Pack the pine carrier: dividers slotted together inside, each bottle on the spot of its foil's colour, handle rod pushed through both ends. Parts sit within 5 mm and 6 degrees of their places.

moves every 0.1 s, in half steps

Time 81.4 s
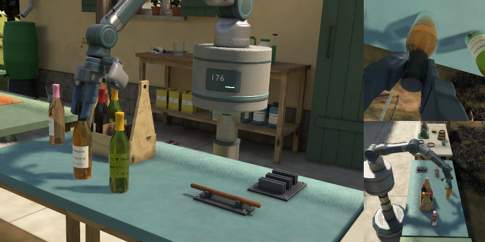C514 R429583579482595475581500442024e493466654

R504476500
R504456500500498500500
R504436502500492502500
R507426514500484502500
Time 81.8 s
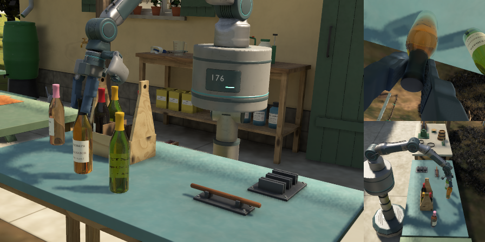C514 R429576578483595475583500444024e494461655

R519418533500476500500
R530414553500468500500
R537422574500466500500
R540432586502464500500
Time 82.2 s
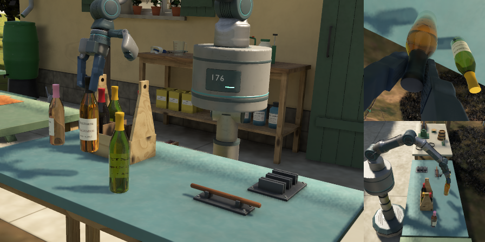C514 R435560589488595470593500463024e496442663

R540442592502464500500
R538446594502464500500
R534448598502464500500
R532448597502464500500
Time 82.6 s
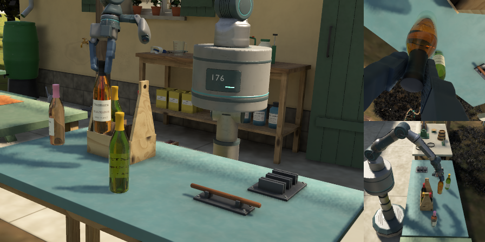C514 R442549608496595469599500490024e499425676

R532452599502464500500
R532456601502464500500
R531468605500464500500
R535482606500464498500
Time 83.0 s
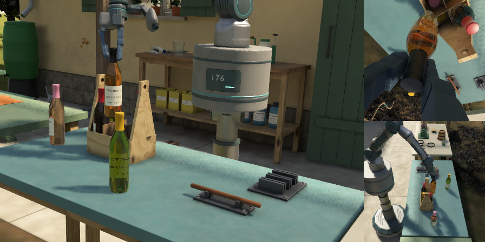C514 R449542630505595469599501517024e502414689

R542506600502466500500
R544524588502468500500
R539530566502476500500
R528524543502486498500
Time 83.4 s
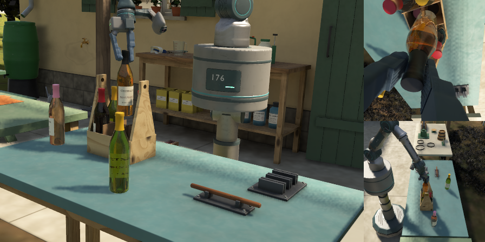C514 R457546648511595471592501539024e502411697

R515512521502494500500
hold
hold
hold
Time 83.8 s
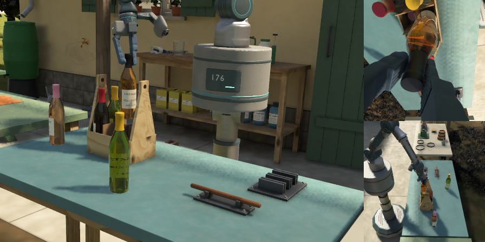C514 R458549651513595472591500541024e501411697

R504508498
R504522496
R504530496
R502530500
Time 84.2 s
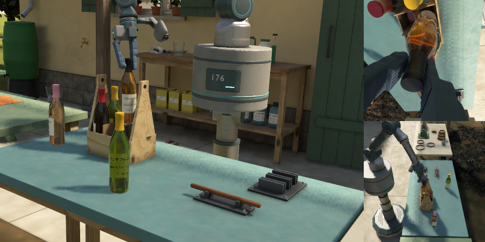C514 R459554650512595472591500541024e499414695

R502542504
R502558506
R502568504
R502568504
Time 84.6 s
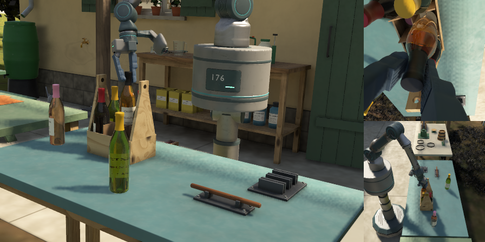C514 R458567650512595472591500541024e491422691

R504560504
R504550506500500500500
R504532504
R504518504
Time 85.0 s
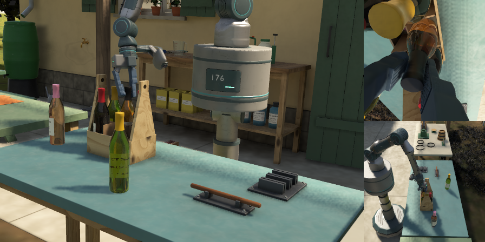C514 R458579650513595472591500541024e485431688

hold
R504496502
hold
hold
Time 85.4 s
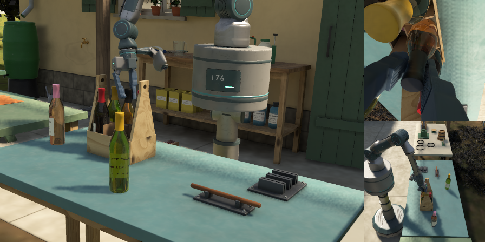C514 R459581650513595472591500541024e485432687

R502498500500500500511
hold
R502498502
hold
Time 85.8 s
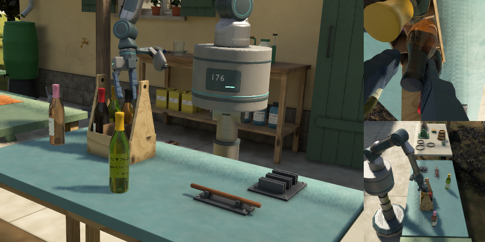C514 R459581650513595472591500541035e485432687

hold
hold
R506478502
R508460502500500500516
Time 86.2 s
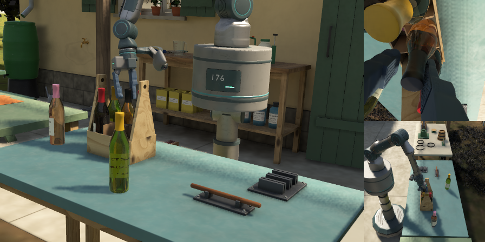C514 R459579650513595472591500541035e485431688

R506450500
R504450492
R501452476
R500452460
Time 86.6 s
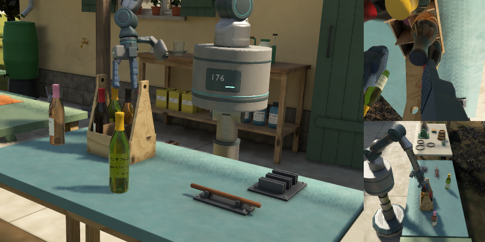C514 R459570649513595472591500541051e491424689

R497456434
R498464412
R496476400
R496488398
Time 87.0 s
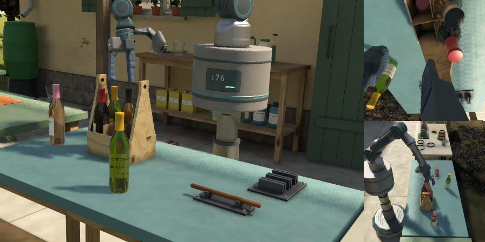C514 R458562630513595473591499541051e496424682

R500498398
R506504398
R514508399
R520508399
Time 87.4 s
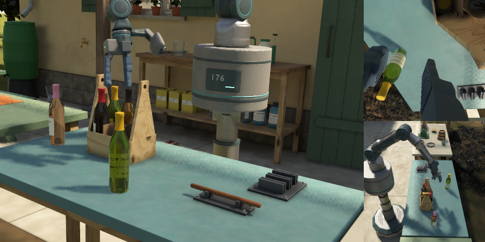C514 R458563607513595473591499541051e498432670

R520506399
R518504399
R516506399
R517506397496500502500
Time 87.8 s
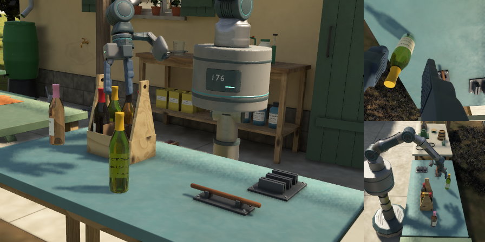C514 R462565585513595473591499541051e501442659

R514506399
R512504404
R509504424
R508502448
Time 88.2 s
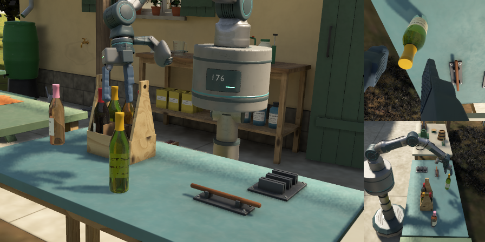C514 R465567564513595472591500541051e503455650

R505498474
hold
R502496502
hold
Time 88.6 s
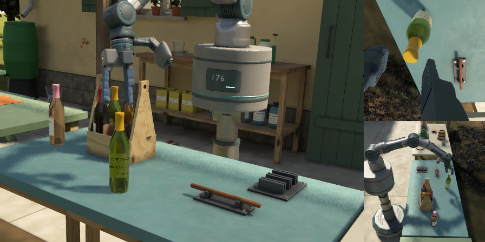C514 R465567561513595472591500541051e504458648

R502502500
R502520496
R502540492
R503556488
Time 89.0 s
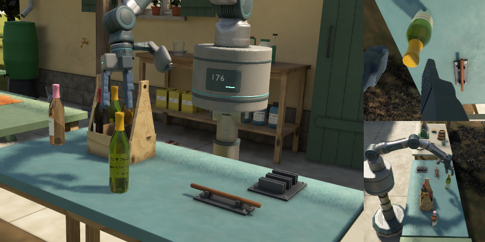C514 R465570560513595471591500541051e503462647

R501560486
R499546488
R496526492
R498508498
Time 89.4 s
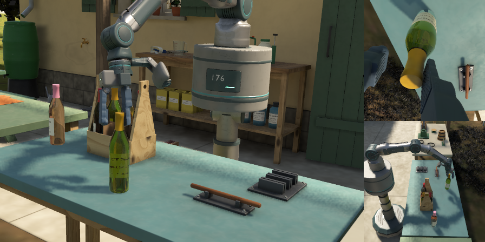C514 R464582557513595472591500541051e502474645

hold
hold
R504496502500500500460
R504496502500500500460
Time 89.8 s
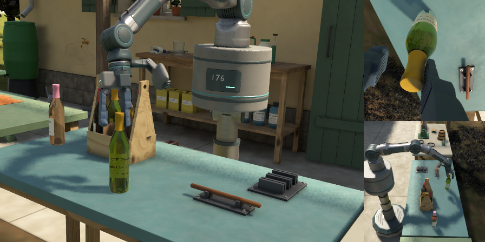C514 R464582557513595471591500541051e502474645

R504496502500500500460
hold
R502496502500500500467
hold
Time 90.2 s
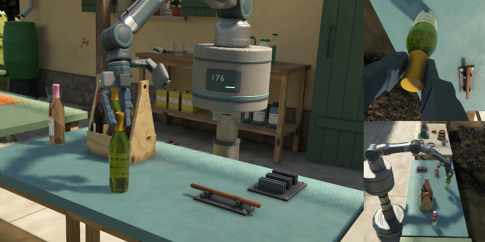C514 R464582557513595472591500541024e502474645

hold
hold
R504496502500500500500
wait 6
R504474502
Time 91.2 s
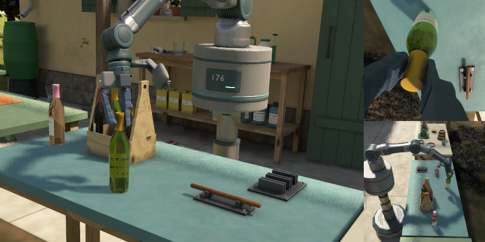C514 R464582557513595472591500541024e502474645

R504454504500498500500
R501436512498492502500
R503430532498486502500
R497428560500480500500
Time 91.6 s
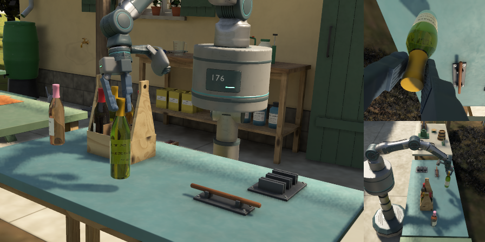C514 R464570561515595472588501548024e502464647

R492430584500474500500
R486440599500470500500
R481446603502470500500
R475452605502470500500
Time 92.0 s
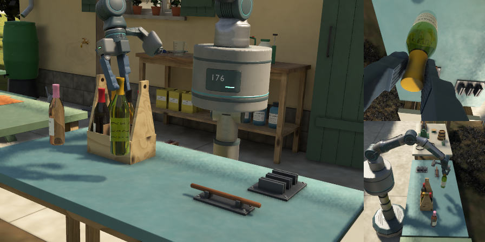C514 R461560579520595475577500564024e499447657

R471452605500470502500
R471454607500470502500
R473456607502470500500
R481462609502470500500
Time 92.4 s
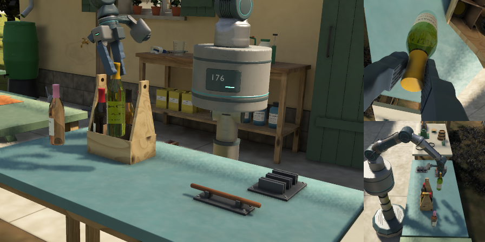C514 R454551605525595481559500581024e496436669

R491466610500470500500
R513474607500470500500
R534484600502472500500
R541494578502476500500
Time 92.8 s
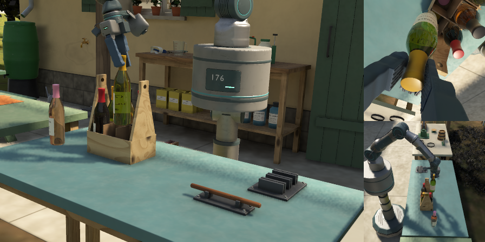C514 R457548626528595487540500591024e496425679

R534498552500484500500
R521498527500492500500
hold
hold
